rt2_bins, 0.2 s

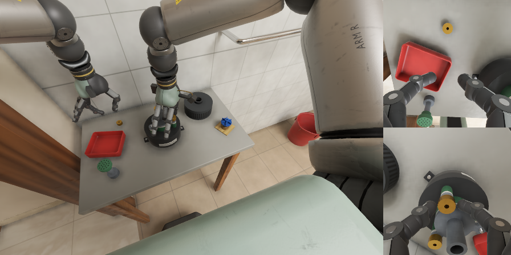R 509 -82 131, 0 -1 -100, -79 62 0, 28, tips 0 -24 145, 23 102 129, 0 22 147, -23 102 129. L 605 143 149, -1 0 -100, 5 -100 0, 29, tips 0 24 145, 23 -102 129, 0 -23 146, -23 -103 129. Base. Camera 126 -25 557, 57 -20 -79, -33 -94 0

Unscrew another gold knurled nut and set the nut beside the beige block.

0 128 128 128 128 129 79 219 128 131 128 128 128 128 128 126 128 128 128 128 128 128 128 128 128 128 196 128 128 128 128 128 128 128 128 128 128 128 128 128 128 128
